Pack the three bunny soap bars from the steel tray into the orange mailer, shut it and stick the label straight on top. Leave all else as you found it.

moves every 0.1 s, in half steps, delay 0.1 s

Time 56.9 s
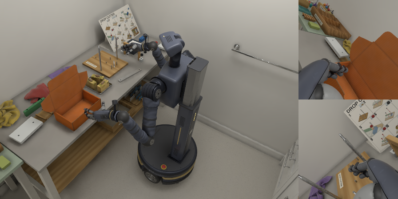C544 R463775666414528457460514590096t515488623i521606624m504606625r487607622l472604602e552830676 L424782519453525585586493550096t515512623i521394624m504394625r487393622l472396602e508839500

hold
R500498500 L500498500
R500490500e500490500 L500490500e500490500
R500480500e502480500 L500480500e500480500
R500470500e502470500 L500470500e500470502
R500464500e502464500 L500462500e500462502
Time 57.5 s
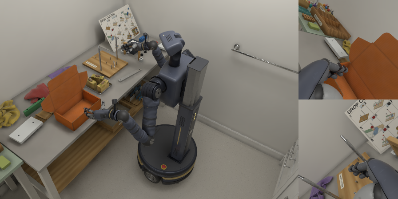C544 R463773666414528457460514590096t515488623i521606624m504606625r487607622l472604602e552827677 L424779519453525585586493550096t515512623i521394624m504394625r487393622l472396602e508837500

R500454500e498456500 L500454500e500456498
R500448500e493452504 L500448500e494452493
R502448500e493452504 L502450500e494454493
R500456500e498458500 L500456500e498458498
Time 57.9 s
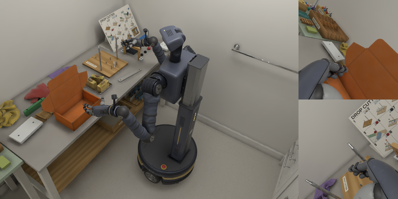C544 R463763666414528457460514590096t515488623i521606624m504606625r487607622l472604602e551818677 L424770519453525585586493550096t515512623i521394624m504394625r487393622l472396602e507827499

R500460500e502460500 L500460500e500460500
R500460500e500460500 L500458500e500460500
R500458500e498458500 L500456500e500458498
R500460500e502460500 L500460500e502460502
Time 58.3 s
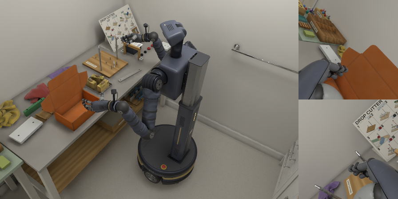C544 R463754666414528457460514590096t515488623i521606624m504606625r487607622l472604602e551809677 L424760519453525585586493550096t515512623i521394624m504394625r487393622l472396602e507818499

R500458500e500460500 L500460500e500460502
R502460500e502460500 L502460500e500460502
R500458500e500458500 L500458500e500458500
R500460500e502460500 L500460500e502458502
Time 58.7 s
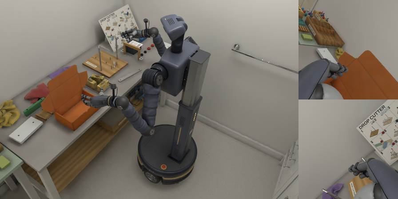C544 R463745666414528457460514590096t515488623i521606624m504606625r487607622l472604602e551800677 L424751519453525585586493550096t515512623i521394624m504394625r487393622l472396602e507809499

R500458500e502460500 L500458500e500458500
R500458500e500458500 L500458500e500458500
R500458502e500458500 L500458500e500458500
R500460500e502460500 L500458500e500460502
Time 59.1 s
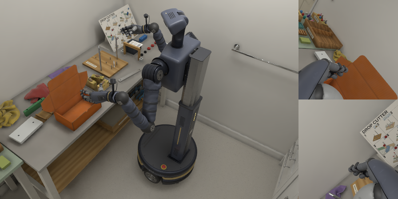C544 R463736666414528457460514590096t515488623i521606624m504606625r487607622l472604602e551790677 L424742519453525585586493550096t515512623i521394624m504394625r487393622l472396602e507800499

R500458500e500458500 L500458500e500458500
R502460500e502460500 L502460500e502460502
R502458500e500460500 L502458500e500460500
R500458500e500458500 L500458500e500460500
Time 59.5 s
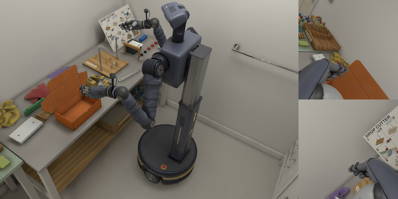C544 R463727666414528457460514590096t515488623i521606624m504606625r487607622l472604602e551781677 L424733519453525585586493550096t515512623i521394624m504394625r487393622l472396602e507791499

R500458500e500458500 L500460500e500458502
R500464500e504462499 L500464500e503460503
R500470500e509466496 L500468500e506464507
R500478500e509474496 L500476502e508472509
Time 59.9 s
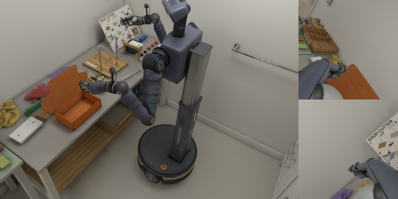C544 R463718666414528457460514590096t515488623i521606624m504606625r487607622l472604602e551773677 L424724519453525585586493550096t515512623i521394624m504394625r487393622l472396602e507782499

R500486500e505484497 L500486502e505484505
L500496500
hold
hold
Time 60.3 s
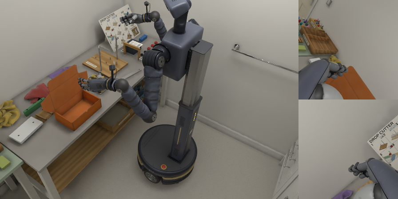C544 R463715666414528457460514590096t515488623i521606624m504606625r487607622l472604602e553769676 L424721519453525585586493550096t515512623i521394624m504394625r487393622l472396602e508778501

hold
hold
B499500502
B498500507
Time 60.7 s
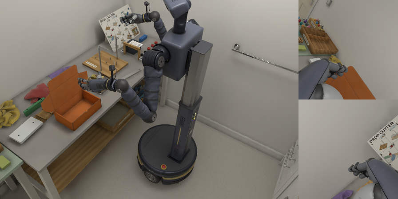C544 R463715666414528457460514590096t515488623i521606624m504606625r487607622l472604602e552769676 L424721519453525585586493550096t515512623i521394624m504394625r487393622l472396602e508778501

B495500515
R502498500 B492500525
R502498498 B489500534
L503498495 B486499542
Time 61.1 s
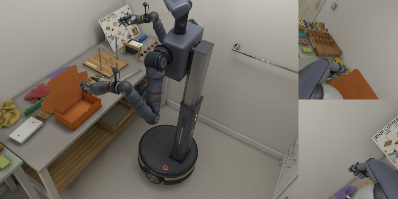C544 R460715660416528453455514588096t515488623i521606624m504606625r487607622l472604602e550769675 L429721511448525582584493555096t515512623i521394624m504394625r487393622l472396602e513778497

B484499549
R502498498 B482499555
B479499560
L504500499 B477499566
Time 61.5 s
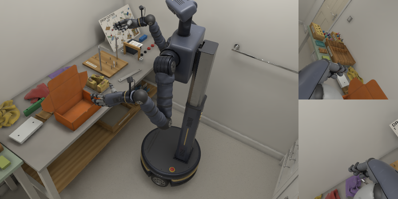C544 R455715639425528440442514580096t515488623i521606624m504606625r487607622l472604602e541769669 L447721488436525573574493567096t515512623i521394624m504394625r487393622l472396602e530778488

R502498498 B476498572
L504498499 B475498577
B474498578
B473498579
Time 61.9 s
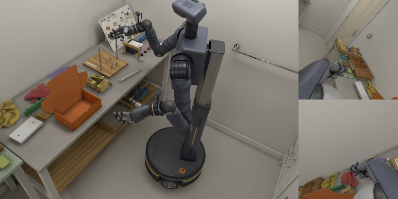C544 R452715609440528425426514565096t515488623i521606624m504606625r487607622l472604602e530769658 L479721460422525557558493581096t515512623i521394624m504394625r487393622l472396602e559778479

B472498582
L502498502 B472498582
B472498582
B473498580
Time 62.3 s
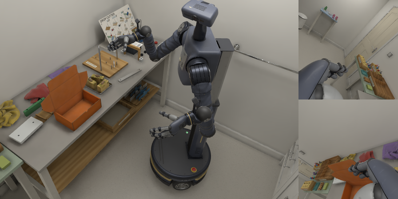C544 R458715576460528413412514545096t515488623i521606624m504606625r487607622l472604602e521769643 L520721438410525537536493593096t515512623i521394624m504394625r487393622l472396602e592778476

B474498578
B475498574
B477498570
B478498564
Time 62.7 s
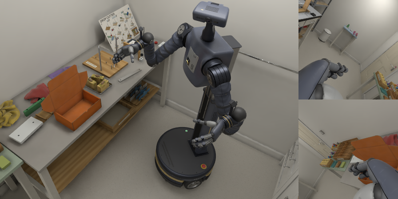C544 R470715547481528406404514523096t515488623i521606624m504606625r487607622l472604602e516769626 L563721427404525515513493599096t515512623i521394624m504394625r487393622l472396602e625778481

B480498558
R498500502 B482499552
L496500501 B485499545
B487499538
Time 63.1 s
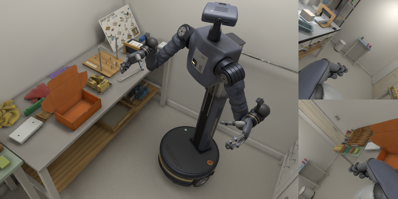C544 R483715528498528404401514507096t515488623i521606624m504606625r487607622l472604602e515769613 L595721426403525498496493600096t515512623i521394624m504394625r487393622l472396602e648778490

B490499531
R498502502 B493499522
B496499514
R497500503 L494500501
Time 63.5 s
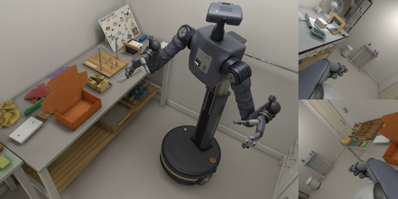C544 R491715520506528404401514498096t515488623i521606624m504606625r487607622l472604602e516769607 L611721427404524490488493599096t515512623i521394624m504394625r487393622l472396602e660778497

R496500501 B506499501
B517499500
L495500497 B528499502
B538500506
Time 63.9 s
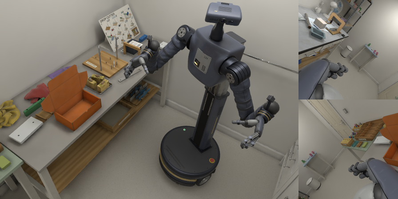C544 R487714520505527404401514499096t515488623i521606624m504606625r487607622l472604602e513769605 L606721426403524490488493599096t515512623i521394624m504394625r487393622l472396602e657778495

B547500507
B554500505
B560500503
B564500503
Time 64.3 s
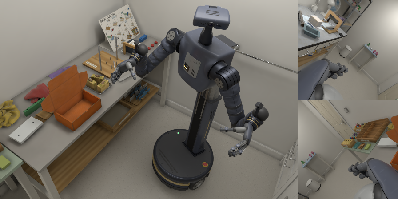C544 R469715507506528404401514498096t515488623i521606624m504606625r487607622l472604602e497769595 L589721414404524490488493599096t515512623i521394624m504394625r487393622l472396602e641778485

B566500503
B567501504
B566501504
B562501502
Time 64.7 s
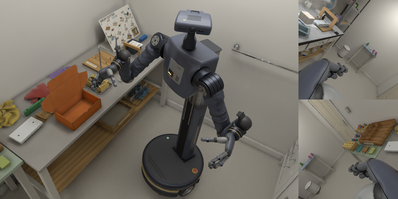C544 R444715491506528404401514498096t515488623i521606624m504606625r487607622l472604602e472769580 L564721399404525489487493599096t515512623i521394624m504394625r487393622l472396602e617778471

B556501500
B549501500
B541500499
B532500499
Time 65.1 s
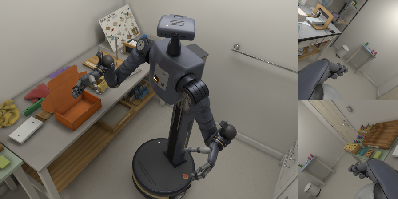C544 R424715478507528404401514497096t515488623i521606624m504606625r487607622l472604602e451769566 L544721386404525489487493599096t515512623i521394624m504394625r487393622l472396602e597778458

B522500500
B511501501
B503500495
B502500485
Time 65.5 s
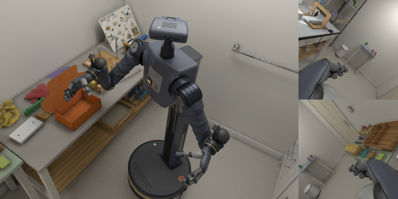C544 R417715474507528404401515497096t515488623i521606624m504606625r487607622l472604602e442769561 L538721382404525489487493599096t515512623i521394624m504394625r487393622l472396602e588778452

B505500472
R494502501 L494500499 B508500460
B511500450
R494502501 L492500500 B513500441
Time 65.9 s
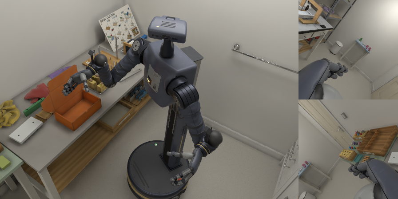C544 R412715484498528404401514506096t515488623i521606624m504606625r487607622l472604602e443769567 L523721381403525498496493600096t515512623i521394624m504394625r487393622l472396602e581778448

B515500434
B516499428
B516499424
R498502502 L496500501 B517499423
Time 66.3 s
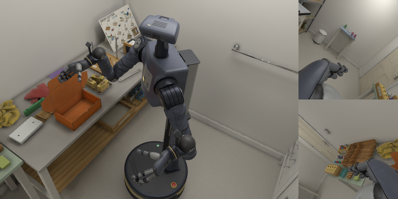C544 R400715509478528406405514526096t515488623i521606624m504606625r487607622l472604602e447769582 L488721385405524517516493598096t515512623i521394624m504394625r487393622l472396602e559778439

B517499424
B517499425
B515499429
B514499436
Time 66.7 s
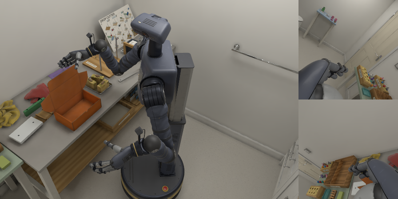C544 R392715538458528414413514547096t515488623i521606624m504606625r487607622l472604602e456769599 L450721397411525539538493592096t515512623i521394624m504394625r487393622l472396602e531778433

R502498500 B512500445
L504500499 B511500454
B508500464
R500500498 L503500497 B505500475
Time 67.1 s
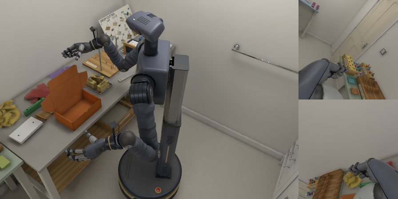C544 R391715559445528421422514560096t515488623i521606624m504606625r487607622l472604602e464769609 L426721411418525552552493585096t515512623i521394624m504394625r487393622l472396602e511778434

R502500498 B502500488
R503498495 L505500497
hold
hold
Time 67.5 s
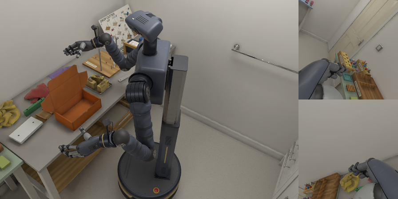C544 R392715563442528423424514563096t515488623i521606624m504606625r487607622l472604602e467769612 L422721414420525555555493583096t515512623i521394624m504394625r487393622l472396602e505778434

hold
hold
hold
hold
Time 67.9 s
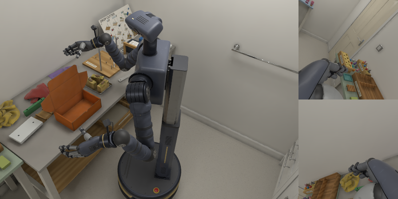C544 R391715563442528423424514563096t515488623i521606624m504606625r487607622l472604602e467769612 L422721414420525555555493583096t515512623i521394624m504394625r487393622l472396602e505778434

R504506499506492507500t500501501i500499501m500498500r500498500l500499501
R506514499513486514500t500510501i500490501m500490500r500490500l500493504
R509520502518480517500t500511501i500487501m500488500r500488500l500492504
R511520502519478521500t500515501i500487500m500488500r500488500l501492504
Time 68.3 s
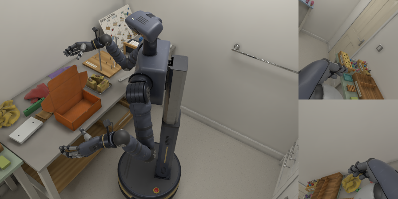C544 R392717562446529421419505558091t515494624i521599625m504600625r488600622l472600604e470770614 L422721414420525555555493583096t515512623i521394624m504394625r487393622l472396602e505778434

R511520502519478521500t500513500i500488500m500488500r500488500l501491504
R508520500521478520500t500513500i500488500m500488500r500488500l500492503
R506518499521478520500t500512500i500487500m500488500r500488500l500490502
R506518499521476520500t500502500i500499500m500499500r500494500l500492501
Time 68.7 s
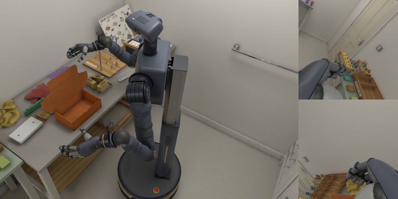C544 R395721562455535418411485543059t515510624i521583625m504585625r488585622l472589609e480770623 L422721414420525555555493583096t515512623i521394624m504394625r487393622l472396602e505778434

R508516498521476520500t500510500i500496500m500498500r500495500l500492500
R508516500519476521500t500501500m500496500r500497500l500499500
R506514501519478521500t500503500m500495500r500497500l500497500
R504514501521478520500i500498500m500495500r500498500
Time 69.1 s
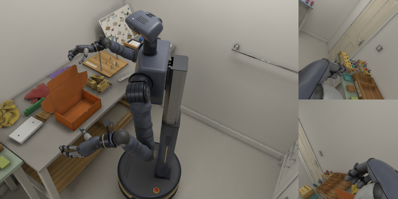C544 R396725562464541416409466522047t515517625i521578625m504580625r488578622l472582610e486766632 L422721414420525555555493583096t515512623i521394624m504394625r487393622l472396602e505778434

R506514501521476520500t501512498i500494499m500498499
R507514505519476521500t500501500i500499500m500498500
R508516509519476522500i500501500
R508518510519476522500
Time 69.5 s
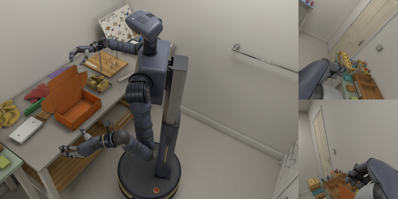C544 R398729562472549418413451500039t515521624i521574625m504577625r488577622l472579610e490757642 L422721414420525555555493583096t515512623i521394624m504394625r487393622l472396602e505778434

R509518512519478521500
R507518513519478521500
R509520512519476521500
R509522514519476522500
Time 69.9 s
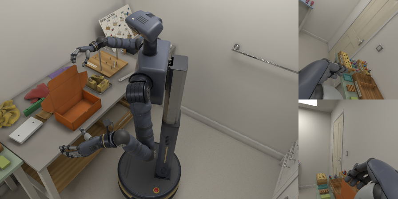C544 R400733565477557421423439478044t515518624i521576625m504576625r488577622l472579610e491750648 L422721414420525555555493583096t515512623i521394624m504394625r487393622l472396602e505778434

R511522514519476522500
R512520516519476522500
R512522516519474521500
R512524518519474521500
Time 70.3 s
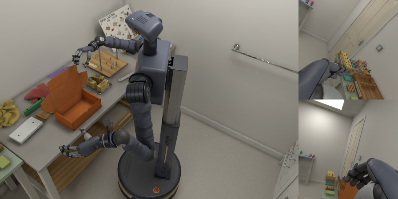C544 R403738569481565426440433457044t515518624i521576625m504576625r488577622l472579610e491753646 L422721414420525555555493583096t515512623i521394624m504394625r487393622l472396602e505778434

R510522518519476522500
R510524518519476522500
R512524520519476521500
R512524520519476521500e493494504
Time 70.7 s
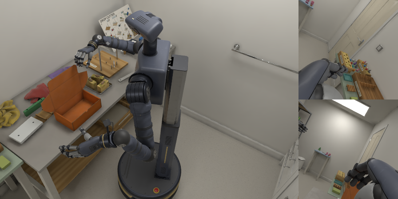C544 R405744573483572433460433438044t515518624i521576625m504576625r488577622l472579610e490755644 L422721414420525555555493583096t515512623i521394624m504394625r487393622l472396602e505778434

R512524520519476521500
R512526520519476521500
R513526522517476521500
R513526524517474521500
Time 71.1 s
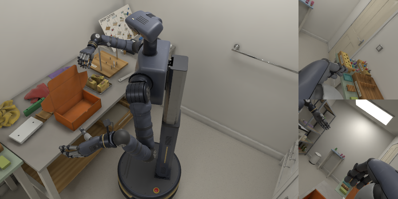C544 R408749577483578440483438423044t515518624i521576625m504576625r488577622l472579610e488754645 L422721414420525555555493583096t515512623i521394624m504394625r487393622l472396602e505778434

R515528523517474521500
R515530523517474521500
R518530525516474519500
R518530527516474519500
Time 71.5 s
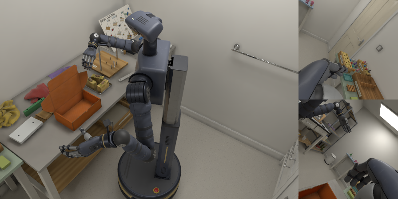C544 R411756583481583447508447415044t515518624i521576625m504576625r488577622l472579610e487753645 L422721414420525555555493583096t515512623i521394624m504394625r487393622l472396602e505778434

R518532527516474519500
R518534529514474519500
R521536530514472519500
R523538532514472519500
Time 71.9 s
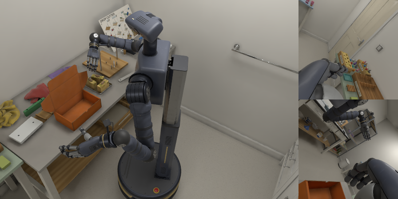C544 R415763589479585453532460414044t515518624i521576625m504576625r488577622l472579610e487752646 L422721414420525555555493583096t515512623i521394624m504394625r487393622l472396602e505778434

R524540534512472520500
R524542536512470518500
R526544537512468516500
R527548539512470516500
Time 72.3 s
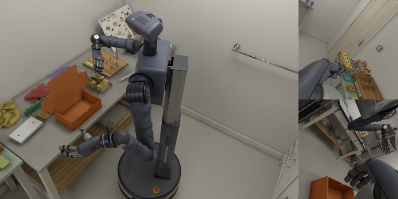C544 R421772597477587456555474421044t515518624i521576625m504576625r488577622l472579610e490752647 L422721414420525555555493583096t515512623i521394624m504394625r487393622l472396602e505778434

R526550537512470516500
R526554535512470518500e515490511
R523558530512470518500e514480516
R518562525510470516500e509482512
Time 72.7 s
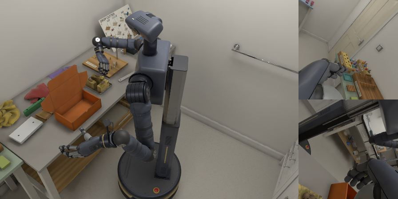C544 R427783605475587458574489434044t515518624i521576625m504576625r488577622l472579610e493751649 L422721414420525555555493583096t515512623i521394624m504394625r487393622l472396602e505778434

R509564512509476514500
R502560502506484509500
R499536496503492503500
R500512498
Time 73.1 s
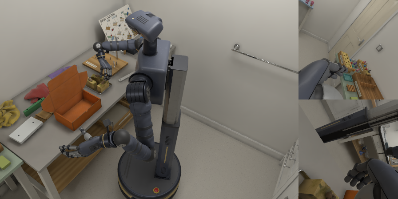C544 R428796607474587459584499446044t515518624i521576625m504576625r488577622l472579610e494750649 L422721414420525555555493583096t515512623i521394624m504394625r487393622l472396602e505778435

R500500500
hold
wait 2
R489522498500502502500
R483546496500504502500
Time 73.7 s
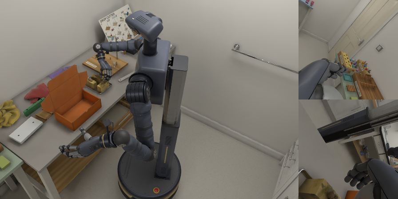C544 R428797607474587459584499446044t515518624i521576625m504576625r488577622l472579610e494750649 L422721414420525555555493583096t515512623i521394624m504394625r487393622l472396602e505778435

R484552493
R489546494
R494542493
R496538493
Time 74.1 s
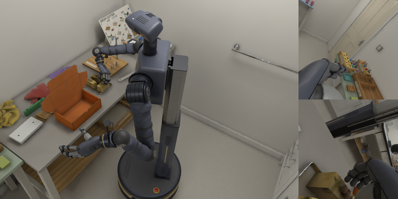C544 R425807606473587459583500445044t515518624i521576625m504576625r488577622l472579610e491755645 L422721414420525555555493583096t515512623i521394624m504394625r487393622l472396602e505778435

R497522495
hold
hold
R502500500
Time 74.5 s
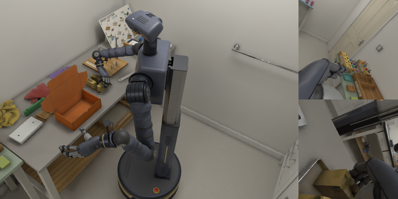C544 R424812605473587459583500445044t515518624i521576625m504576625r488577622l472579610e490757643 L422721414420525555555493583096t515512623i521394624m504394625r487393622l472396602e505778435

Rt500504500i500496500m500496500r500496500l500498500
Rt500511500i500489500m500489500r500489500l500490500
Rt500506500i500498500m500499500r500494500l500493500
Rt500502500i500498500m500498500l500500499
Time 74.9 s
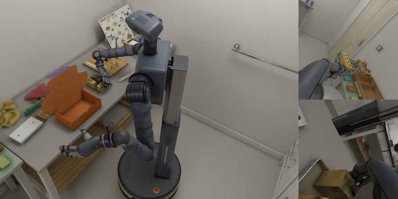C544 R424812605473587459583500445032t515523625i521570625m504570626r488570622l472573610e491757643 L422721414420525555555493583096t515512623i521394624m504394625r487393622l472396602e505778435

Rt500505499i500497499m500498499r500499500l500496499
Rt501513497i500492499m500494499r500498499l500494500
Rt502521494i500489497m500493498r500496499l500493500
Rt502521494i499489498
